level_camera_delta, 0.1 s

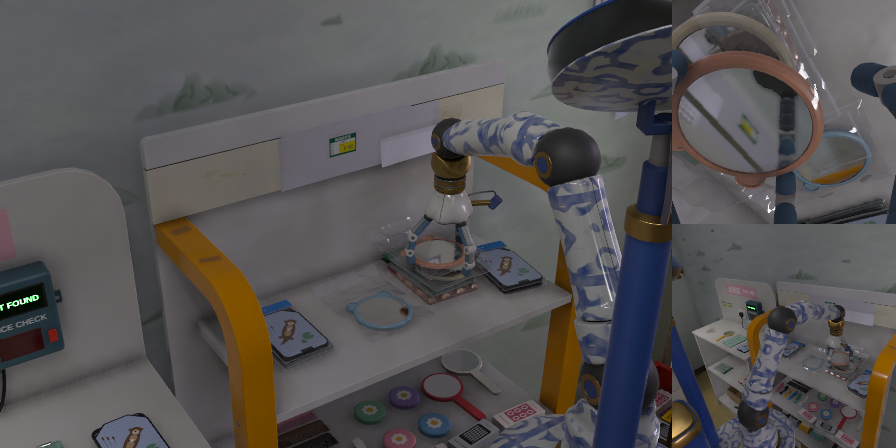R 203 862 1488, 1 100 1, -45 1 -89, 119, tips 0 -76 146, 50 29 147, -59 36 146. Base. Camera 950, -1 47 88, 100 2 0

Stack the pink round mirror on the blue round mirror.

R458502464500502500468t500515503i490495501m517486502 B500500500
